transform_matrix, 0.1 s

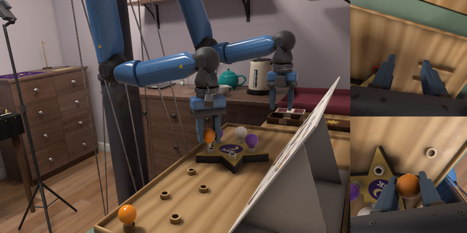R 408 -163 106, 0 -1 -100, -72 -69 1, 39. L 516 165 128, 0 0 -100, 99 15 0, 48. Base. Camera 821 -860 417, -58 76 -29, 81 59 -7
right matrix: 0.695 -0.719 -0.002 0.408 -0.719 -0.695 -0.006 -0.163 0.003 0.006 -1.000 0.106; gripper: 0.039
left matrix: -0.147 0.989 -0.004 0.516 0.989 0.147 -0.005 0.165 -0.004 -0.004 -1.000 0.128; gripper: 0.048
base: 0.000 0.000 0.000

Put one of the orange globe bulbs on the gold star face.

right matrix: 0.946 -0.324 -0.001 0.397 -0.324 -0.946 0.004 -0.139 -0.002 -0.003 -1.000 0.105; gripper: 0.035
